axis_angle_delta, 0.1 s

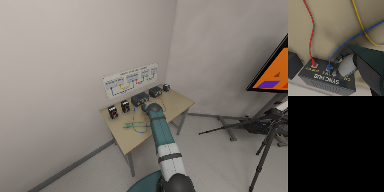R 852 -158 46, 96 -27 -4, 0 14 -99, 15, tips 15 26 124, 15 68 125, 6 44 74. Base. Head -20 37. Camera 22 143 821, 76 -27 -60, -34 -94 0

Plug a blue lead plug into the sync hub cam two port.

position: -2.5 -0.4 2.7; rotation: 0.75 -0.16 -0.65 9.3; gripper: 1.5; thumb: 0.0 0.0 0.0; index: 0.0 0.1 0.0; middle: 0.0 0.0 -0.1
base: 0.0 0.0 0.0
head: -0.1 0.0
